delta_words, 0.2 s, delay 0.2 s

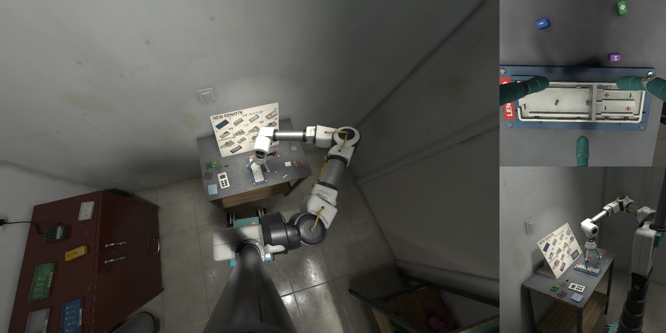R 54 1018 384, -1 100 0, -25 0 -97, 88, tips 0 -50 200, 43 25 200, -44 25 200. Base. Camera 1071, 0 93 36, 100 0 0

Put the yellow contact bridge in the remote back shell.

R up 4 tipaway 0 open 1t500500500i500500500m500500499 B500500500
